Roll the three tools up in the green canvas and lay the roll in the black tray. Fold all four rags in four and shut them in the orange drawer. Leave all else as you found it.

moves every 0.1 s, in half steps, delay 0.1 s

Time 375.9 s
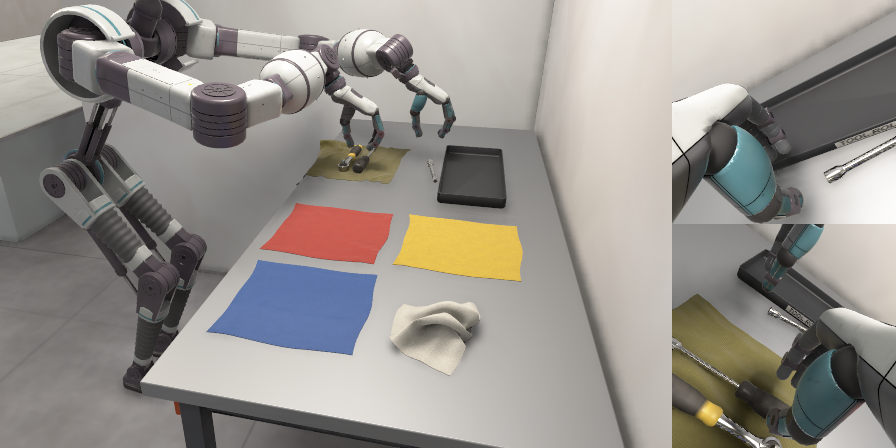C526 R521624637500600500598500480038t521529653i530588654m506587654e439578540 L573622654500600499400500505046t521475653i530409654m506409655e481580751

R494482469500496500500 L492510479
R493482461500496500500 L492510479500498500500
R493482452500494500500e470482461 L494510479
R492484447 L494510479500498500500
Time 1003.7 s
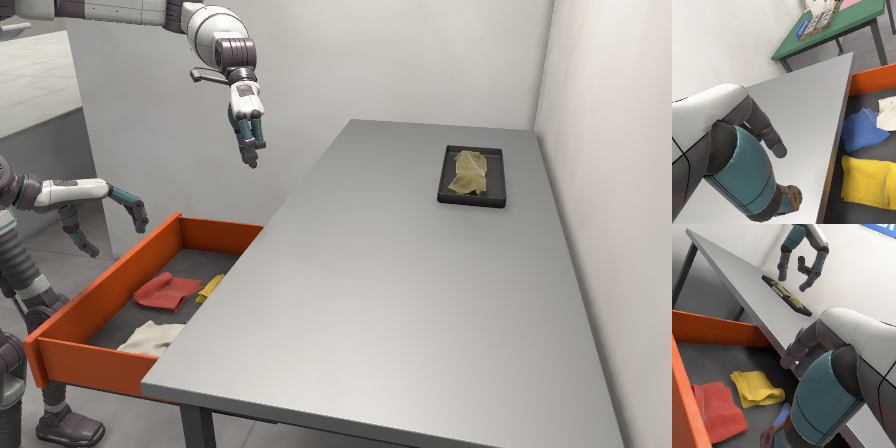C526 R392627494535592517581461544077t521509653i529607655m506605655e275554395 L453604546507598484462517591023t521472653i523412655m509446593e390539679

R471506520506522487500t500505500i500496500m500497500e458552516
R471504522503520483500t500505500i500496500m500497500
R469508522501518484500t500504500i500496500
R471508522499518484500t500504500i500495500m500497500
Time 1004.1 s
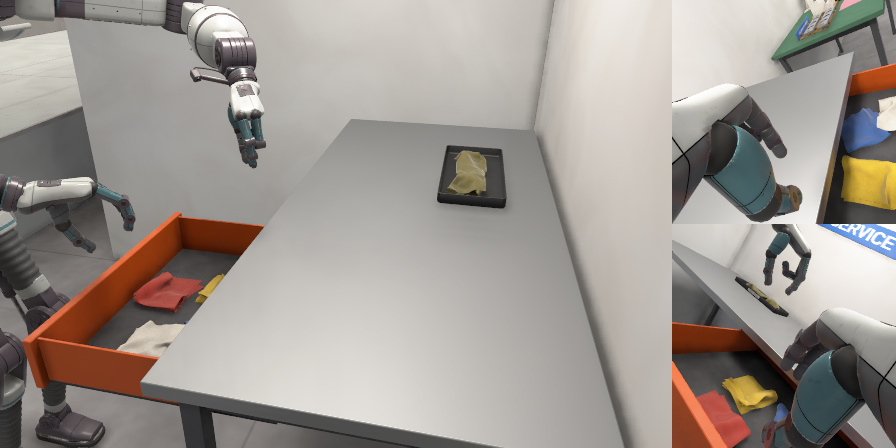C526 R386627499546588515583452529066t521515653i529602655m506601655e266564398 L453605546507598484462517591023t521472653i523412655m509446593e390539679

R471510522499518486500t500505500i500497500
R469514522501520486500t500499500i501500500m500499500
R469516522501520484500t500501500i500498500m500497500
R469518520501520484500t500502500m500499500
